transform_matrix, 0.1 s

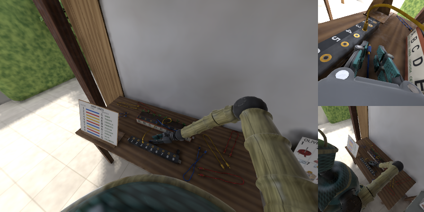R 566 255 33, -28 86 -43, 95 31 0, 28. Base. Head 23 42. Camera 128 32 858, 69 29 -66, 39 -92 0
matrix: -0.137 0.950 -0.279 0.566 0.407 0.311 0.859 0.255 0.903 0.004 -0.429 0.033; gripper: 0.028
base: 0.000 0.000 0.000
head: 0.399 0.727

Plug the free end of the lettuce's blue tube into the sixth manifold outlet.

matrix: -0.142 0.947 -0.289 0.563 0.406 0.322 0.856 0.262 0.903 0.004 -0.430 0.030
